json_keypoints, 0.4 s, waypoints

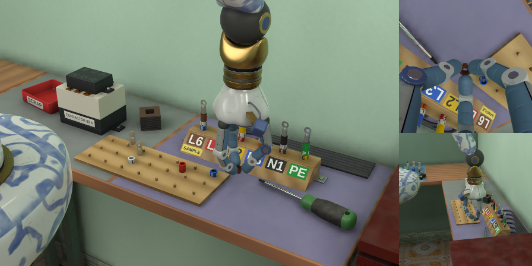R 482 -129 769, 0 0 -100, -37 93 0, 11, tips 0 -14 147, 11 6 146, -11 7 147. Base. Camera -151 -544 1243, 69 54 -48, 62 -78 1
{"arm": {"points": [482.7, -128.7, 889.0, 488.0, -143.0, 769.0, 476.6, -114.5, 769.0], "thumb": [0.0, -13.9, 146.7], "index": [11.2, 6.3, 146.3], "middle": [-11.4, 6.6, 146.5]}, "base": [0.0, 0.0, 0.000]}

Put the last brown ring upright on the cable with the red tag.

{"arm": {"points": [578.2, -27.0, 937.4, 583.0, -40.0, 817.4, 572.4, -13.6, 817.4], "thumb": [0.0, -12.5, 145.7], "index": [9.9, 5.5, 145.7], "middle": [-10.6, 6.0, 145.8]}}
